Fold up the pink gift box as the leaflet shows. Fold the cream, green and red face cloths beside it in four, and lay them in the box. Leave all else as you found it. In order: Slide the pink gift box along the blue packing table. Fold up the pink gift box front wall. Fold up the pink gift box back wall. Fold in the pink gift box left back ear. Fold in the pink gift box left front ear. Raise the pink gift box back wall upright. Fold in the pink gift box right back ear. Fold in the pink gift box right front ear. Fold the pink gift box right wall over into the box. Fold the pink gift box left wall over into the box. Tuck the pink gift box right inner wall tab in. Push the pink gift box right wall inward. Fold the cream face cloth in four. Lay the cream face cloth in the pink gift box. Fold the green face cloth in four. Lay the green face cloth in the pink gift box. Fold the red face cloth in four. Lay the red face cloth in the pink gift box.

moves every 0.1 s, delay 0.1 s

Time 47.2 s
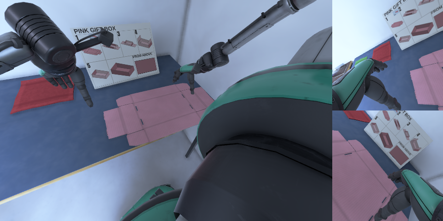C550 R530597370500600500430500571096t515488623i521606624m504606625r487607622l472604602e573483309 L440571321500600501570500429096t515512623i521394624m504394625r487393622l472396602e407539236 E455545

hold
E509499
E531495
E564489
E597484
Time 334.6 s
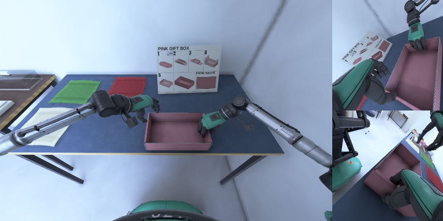C548 R548637331495600498401495486004t515535624i521555625m504553625r488551622l472552609e604576263 L484605336517597517432524431051t515486624i521420625m504420625r487420622l472418609e389566263 E500544

R500499513501498500500
R500500508
hold
hold
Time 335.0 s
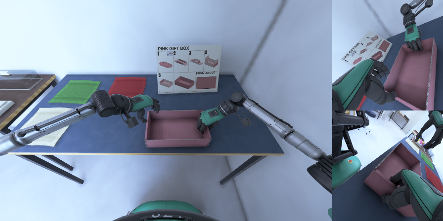C548 R548637336495600499402495484004t515535624i521555625m504553625r488551622l472552609e600576267 L484605336518597517432524431051t515486624i521420625m504420625r487420622l472418609e389566263 E500544

hold
R500499500t500508497i499496498m500499499r500498499
Rt501500500i500499500m500499500r500499500
R500498500t500499500i500501500m500501500r500501500l500501500
Rt500499500i500502500m500502500r500502500l500502500
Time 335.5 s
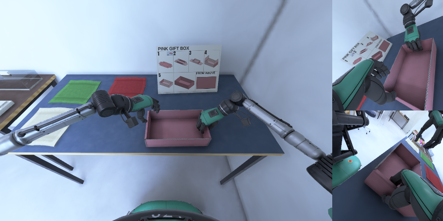C548 R548637336495600499401495484007t515533624i521556625m504554625r487551622l472552609e600576267 L484605336518597517432524431051t515486624i521420625m504420625r487420622l472418609e389566263 E500544

R500498500t500499500i500502500m500503500r500503500l500503500
R500498500t500498500i500503500m500503500r500503500l500504500
Rt500493500i500509500m500510500r500511500l500509500
R500499500t500488500i500514500m500515500r501515500l500515500
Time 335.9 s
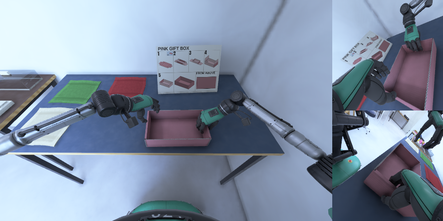C548 R548636336495600499401495484012t515531624i521559625m504557625r487555622l473556609e600576267 L484605336518597517432524431051t515486624i521420625m504420625r487420622l472418609e389566263 E500544

R500499500t500489500i500513500m500514500r500518500l500515500
R500497499t500494500i500508500m500509500
R500490499r500506499l500509500
R500482500
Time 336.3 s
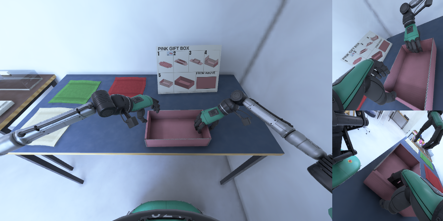C548 R548635336495600499401495484038t515520624i521573625m504573625r488574622l473572609e601576266 L484605336518597517432524431051t515486624i521420625m504420625r487420622l472418609e389566263 E500544

R500478500
R500478499
R500478500
R499477500
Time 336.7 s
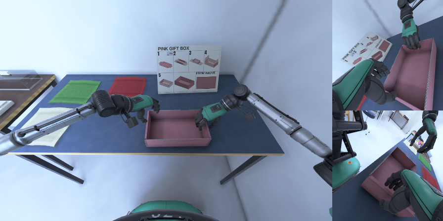C548 R548626336495600499401495484039t515519624i521574625m504574625r488574621l473577610e603573266 L484605336518597517432524431051t515486624i521420625m504420625r487420622l472418609e389566263 E500544

R500477500
R500479500499501500500
R497485499500506500500
R493491497500511500500
